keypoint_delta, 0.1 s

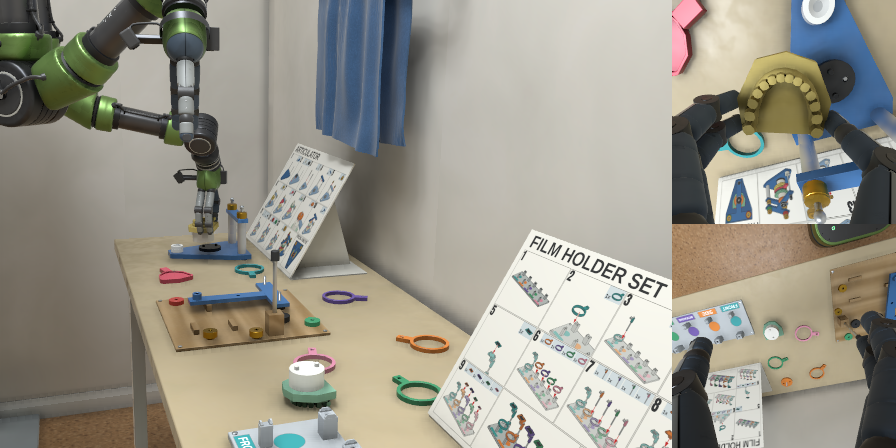R -206 89 1012, -1 100 1, -21 -1 98, 126, tips 0 -75 146, 12 74 147, -12 74 147. L -297 392 1729, 0 100 -2, 8 2 100, 68, tips 0 42 145, 12 -44 147, -12 -42 146. Base. Camera 481, 1 22 98, 100 -3 0

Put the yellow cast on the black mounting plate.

R500500500500499500500500500t500500500i500500500m500500500 L503504547479499484521500515t500478496i500522498m500519498 B500500500
